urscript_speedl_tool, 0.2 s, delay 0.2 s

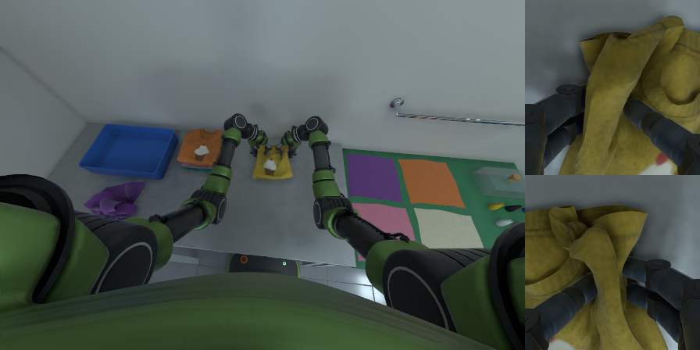R 112 764 526, -16 99 4, 98 16 -14, 14, tips 0 -16 146, 12 15 147, -12 16 147. L -4 763 530, 16 99 3, 99 -16 3, 15, tips 0 17 146, 12 -13 147, -12 -17 147. Base. Head 5 62. Camera 784, 0 88 47, 100 0 0

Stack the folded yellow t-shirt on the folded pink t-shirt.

speedl(in_tool([0.002, 0.001, -0.002, 0.00, 0.00, 0.00]), a=5) # right
rq_move(255) # right
set_thumb([0.000, 0.000, 0.000]) # right
set_index([0.000, -0.005, 0.000]) # right
set_middle([0.000, -0.012, -0.001]) # right
speedl(in_tool([0.000, 0.000, 0.000, 0.00, 0.00, 0.00]), a=5) # left
rq_move(255) # left
set_thumb([0.000, 0.019, 0.000]) # left
set_index([0.000, 0.007, 0.004]) # left
set_middle([0.000, 0.019, 0.002]) # left
set_base([0.000, 0.000, 0.00])
set_head([0.00, 0.00])
